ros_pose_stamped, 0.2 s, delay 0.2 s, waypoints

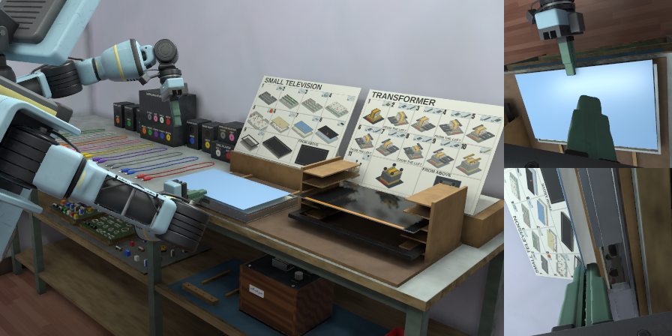R 633 -102 851, 100 -1 0, 0 1 -100, 1. L 633 9 1047, -8 -32 -94, 40 86 -33, 0. Base. Camera -333 -1208 1353, 70 66 -28, 69 -72 3
right_pose: {position: {x: 0.6327, y: -0.1019, z: 0.8509}, orientation: {x: -0.496, y: 0.502, z: -0.501, w: 0.501}}
right_gripper: {position: 0.0005}
left_pose: {position: {x: 0.6331, y: 0.0091, z: 1.0469}, orientation: {x: -0.208, y: -0.963, z: 0.169, w: 0.005}}
left_gripper: {position: 0.0000}
base: {forward: 0.0000, left: 0.0000, turn_left: 0.000}

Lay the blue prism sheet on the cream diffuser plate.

right_pose: {position: {x: 0.6330, y: -0.1018, z: 0.8433}, orientation: {x: -0.495, y: 0.503, z: -0.502, w: 0.499}}
right_gripper: {position: 0.0004}
left_pose: {position: {x: 0.6331, y: 0.0092, z: 1.0468}, orientation: {x: -0.209, y: -0.963, z: 0.169, w: 0.004}}
left_gripper: {position: 0.0003}
base: {forward: 0.0007, left: 0.0001, turn_left: 0.000}
